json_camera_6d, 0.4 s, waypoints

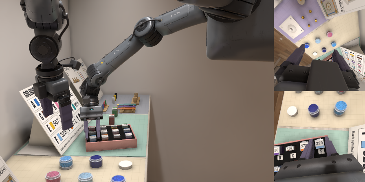R -183 186 1235, 10 94 -32, -99 5 -16, 37. L -223 75 834, 2 91 42, -69 -30 66, 94. Base. Camera 533, -1 -97 -24
{"right": {"position": [-0.183, 0.186, 1.235], "rotation": [0.134, -0.337, -0.932, -0.985, 0.054, -0.161], "gripper": 0.037}, "left": {"position": [-0.223, 0.075, 0.834], "rotation": [-0.726, 0.305, -0.616, -0.687, -0.295, 0.664], "gripper": 0.094}, "base": [0.000, 0.000, 0.000]}

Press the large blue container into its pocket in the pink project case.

{"right": {"position": [-0.183, 0.182, 1.233], "rotation": [0.135, -0.332, -0.934, -0.986, 0.052, -0.161], "gripper": 0.035}, "left": {"position": [-0.223, 0.075, 0.834], "rotation": [-0.726, 0.305, -0.616, -0.687, -0.295, 0.664], "gripper": 0.094}, "base": [0.000, 0.000, 0.000]}
